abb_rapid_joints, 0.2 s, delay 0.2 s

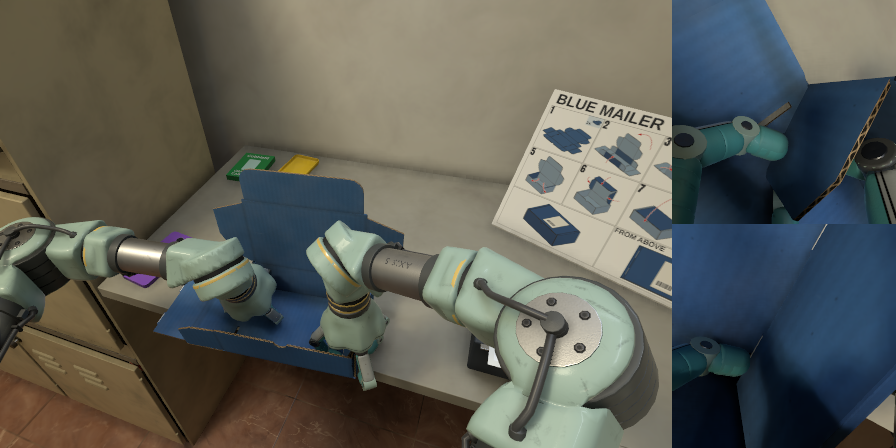R joints 119 20 -121 99 -91 85 -53, 488 -104 8, 1 -7 -100, 10 -99 7, 44, tips 0 -34 135, 24 14 133, -25 14 133. L joints 97 26 -92 109 -148 113 52, 549 101 5, 45 10 -89, 89 8 45, 2, tips 0 6 132, 15 2 130, -5 -1 132. Torso joints 132. Base. Camera 136 -226 615, 71 29 -64, 34 -94 -5
T_ROB_R: MoveAbsJ [119.4,20.1,-120.9,99.3,-90.8,84.7,-52.8], vmax, fine, tool0;
T_ROB_R: g_MoveTo 44.5;
T_ROB_R: Set_thumb [0.0,-33.8,134.6];
T_ROB_R: Set_index [24.0,14.1,132.9];
T_ROB_R: Set_middle [-25.2,14.5,132.8];
T_ROB_L: MoveAbsJ [96.7,26.0,-91.5,109.4,-148.0,112.8,51.9], vmax, fine, tool0;
T_ROB_L: g_MoveTo 1.5;
T_ROB_L: Set_thumb [0.0,6.1,132.0];
T_ROB_L: Set_index [15.0,2.3,129.7];
T_ROB_L: Set_middle [-4.8,-1.5,132.0];
Set_torso [132.3];
Set_base [0.0,0.0,0.0];

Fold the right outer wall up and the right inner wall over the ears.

T_ROB_R: MoveAbsJ [119.3,20.0,-121.0,99.0,-90.7,84.7,-52.9], vmax, fine, tool0;
T_ROB_R: g_MoveTo 33.7;
T_ROB_R: Set_thumb [0.0,-32.9,134.5];
T_ROB_R: Set_index [16.3,9.5,132.9];
T_ROB_R: Set_middle [-18.8,10.3,132.7];
T_ROB_L: MoveAbsJ [95.4,25.7,-93.7,109.8,-149.2,112.6,52.0], vmax, fine, tool0;
T_ROB_L: g_MoveTo 13.1;
T_ROB_L: Set_thumb [0.0,-13.3,116.9];
T_ROB_L: Set_index [-10.3,5.6,112.1];
T_ROB_L: Set_middle [15.6,8.9,108.6];
Set_base [0.0,0.1,0.0];
